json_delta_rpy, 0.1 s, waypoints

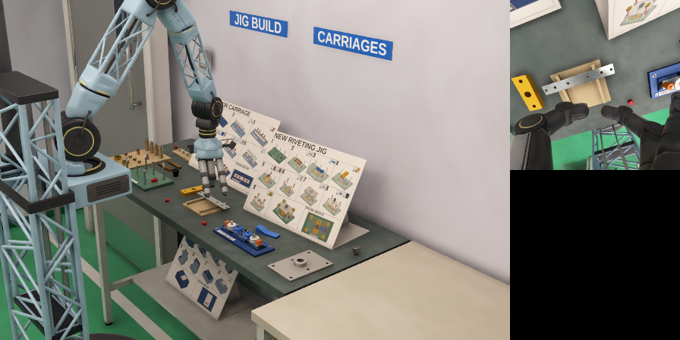R 511 -44 100, -4 -3 -100, -39 -92 4, 18, tips 0 -22 158, 30 124 157, 0 20 160, -30 125 157. Base. Camera -752 -1840 1011, 59 72 -36, 77 -64 0

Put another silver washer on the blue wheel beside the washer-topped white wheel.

{"arm": {"position": {"x": 12.3, "y": 93.5, "z": 10.0}, "rotation": {"roll": 0.1, "pitch": 0.7, "yaw": 20.1}, "thumb": {"thumb_x": 0.0, "thumb_y": -0.3, "thumb_z": 0.0}, "index": {"index_x": 0.0, "index_y": -0.7, "index_z": 0.6}, "middle": {"middle_x": 0.0, "middle_y": 0.4, "middle_z": -0.1}, "ring": {"ring_x": 0.0, "ring_y": 0.3, "ring_z": -0.5}}, "base": {"forward": 0.1, "left": 0.0, "turn_left": 0.0}}
